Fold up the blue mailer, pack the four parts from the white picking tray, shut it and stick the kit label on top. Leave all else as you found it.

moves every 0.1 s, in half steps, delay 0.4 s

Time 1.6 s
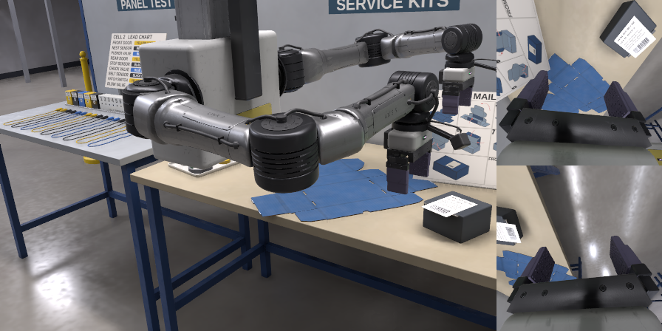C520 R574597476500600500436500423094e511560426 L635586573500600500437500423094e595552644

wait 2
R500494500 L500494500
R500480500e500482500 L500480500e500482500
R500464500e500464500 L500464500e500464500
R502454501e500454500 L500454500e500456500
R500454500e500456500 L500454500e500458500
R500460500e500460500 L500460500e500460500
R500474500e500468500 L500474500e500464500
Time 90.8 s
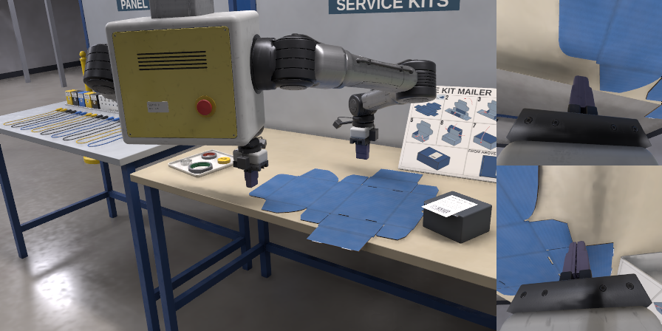C520 R587642641499600500555500583000e604566567 L494644601500600499583500444000e420592635

hold
hold
R501498503 L500500500
R500498504
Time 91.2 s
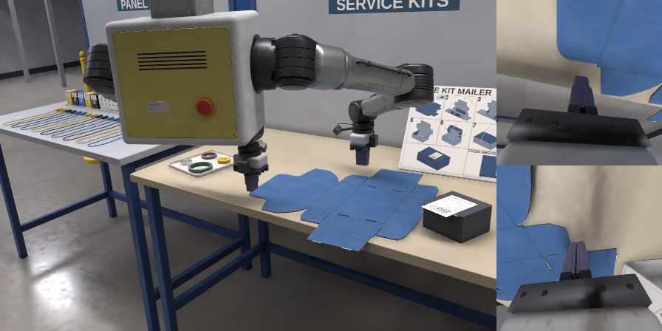C520 R587646641500600500556500583000e604567568 L494646601500600499583500444000e420593635

R498498504
hold
hold
hold
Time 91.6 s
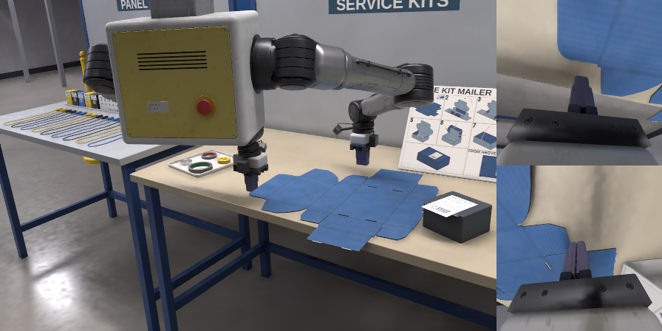C520 R588646641500600500556500583000e604567568 L494646601500600499583500444000e419593635

R498514499 L500516500502498501500
R496530498 L500530500
R495538498 L499534497
R494534499 L499532497
R496526500e492506507 L498526499
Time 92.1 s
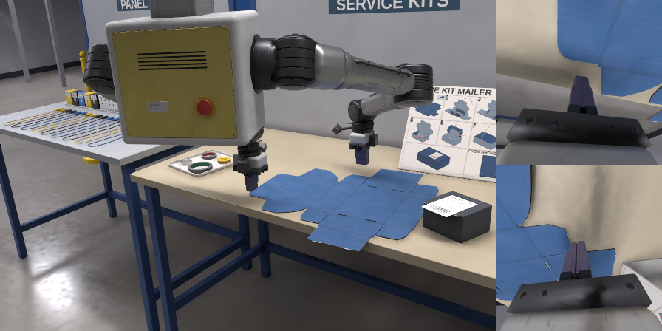C520 R587646642500600500556500583000e603567568 L494646601500600500583500444000e419593635

R499518497 L501516503
R497508492 L505508509
R491502485 L509502515
R495500487500502500500 L504500520498504499500
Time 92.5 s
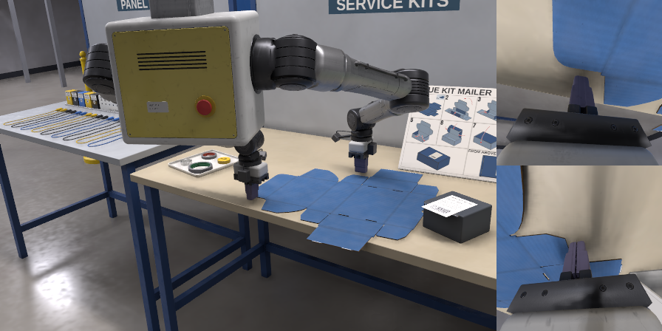C520 R586653641500600500556500583000e601571569 L494654601500600500583500445000e419596632

R500500491500508500500 L496500524500510500500
R499500488499514502500 L488500536501514498500
R500500485499518502500 L485500548500518500500
R504500482500522500500 L489500559500522500500e483468523
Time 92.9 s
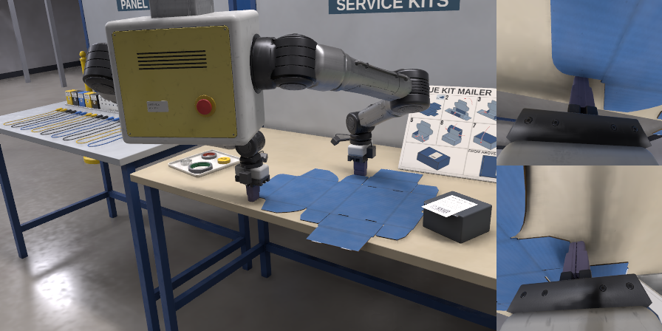C520 R585655639500600500556500583000e601571569 L495655603500600500583500444000e420596632

R509500480500526500500 L492500567500526500500
R512500479500528500500 L497500571500528500500
R512500479500528500500 L501500571500528500500
R513500477500526500500 L506500570500526500500
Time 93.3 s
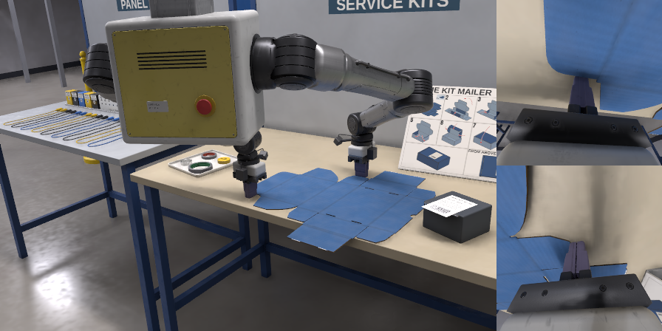C520 R586655636500600500565500576000e603571566 L492655611500600500576500435000e416593635

R513500477499526502500 L512500571501526498500
R514498480499526502500 L519500570501528498500
R515500481500526500500 L523500570500528500500e529478509
R515500481500528500500 L528500570500526500500e539482507
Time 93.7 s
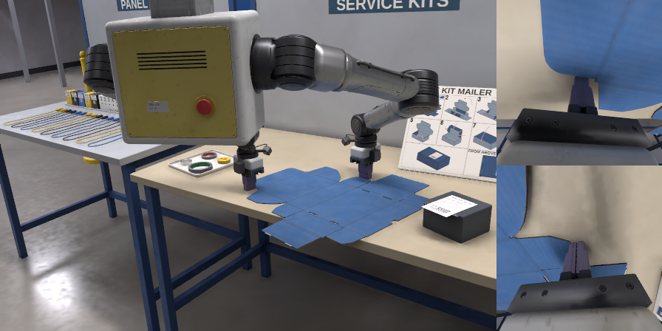C520 R588655632501600500580499561000e605571562 L492655627500600500561500421000e414587639

R514500478500528500500 L532500569502526501500e540484503
R514500478500526500500 L538502566500526500500
R512500479500526500500 L541500565501526498500
R510498483500524500500 L539500559501524498500
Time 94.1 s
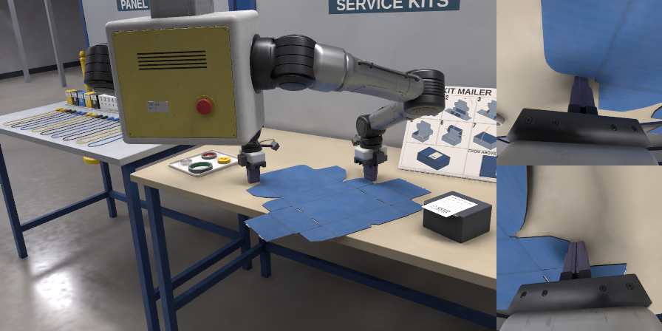C520 R592655627500600500590500543000e607570557 L496655642500600499543499410000e418582641

R511498485500520500500 L537500550500522500500
R508500488500516500500e505492494 L528500535500516500500
R505502489499510502500 L519500522502510501500
R506500496499504502500 L502500510503506499500
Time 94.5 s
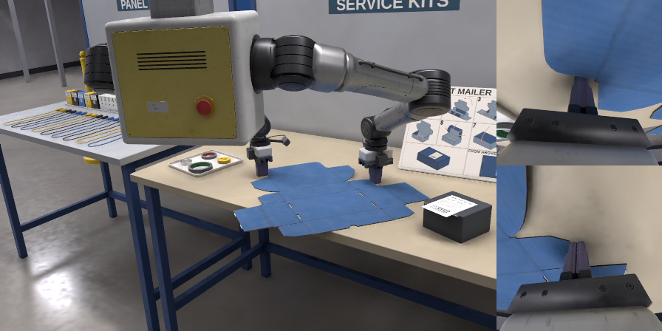C520 R594655622500600500597500524000e609569553 L504655657500600500525500403000e428580641

R511498500 L490496502
R510488502 L487478499500500500500
R505476502 L493458497500496500500
R506462505501504498500 L495454482500486500500e477470518
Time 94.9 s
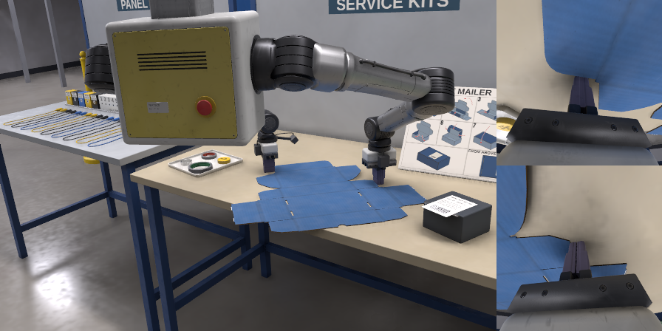C520 R596655620500600500599500514000e610568551 L509655663500600500514500401000e437579638

R508456510503508499500 L491464467500474500500
R512468523504512500500 L489482451499462502500
R516486532507518499500 L486496439499452502500
R520498542510526498500 L485502425500444500500
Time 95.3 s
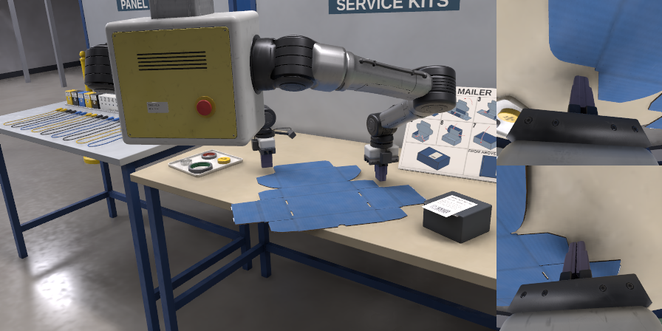C520 R598651620500600500599500514000e611567550 L507649663500600500516500401000e434577640

R523502550511530496500 L484504418500436500500
R525504555512532497500 L484504414499434502500
R530504560514536498500 L484504414499432502500e483526490
R532506560513536495500 L484504414500432500500e485528489
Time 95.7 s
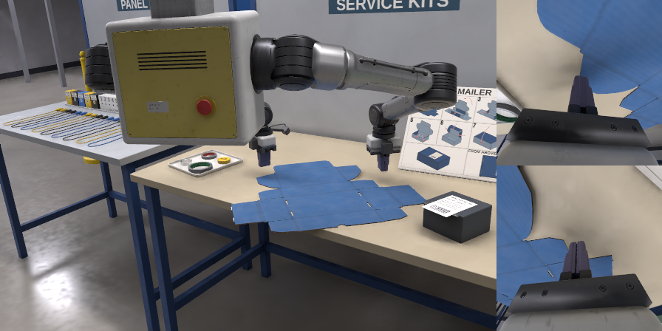C520 R601645626501600505600499502000e611565550 L505646651500600500545500411000e428575643

R531504562513536495500 L481504415500432500500
R527504561515536496500 L481504415499432502500
R528504554514532498500 L483502416499434502500
R523504546511526496500e479506537 L486502424499442502500
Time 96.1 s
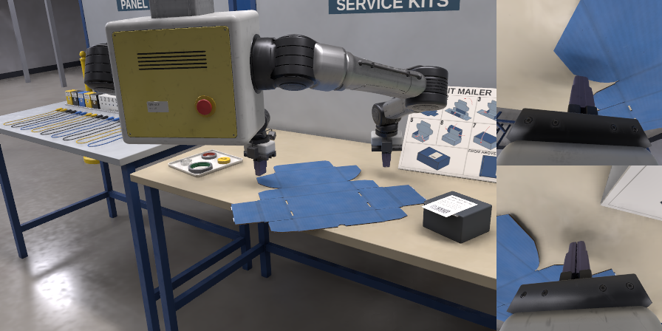C520 R607646638506599513597498476000e608568557 L501646632499600501583501444000e423581641

R518502537508522497500 L489504438500452500500
R512500527507516499500 L492502459500466500500
R509500515505510498500 L494502473500478500500
R506500507
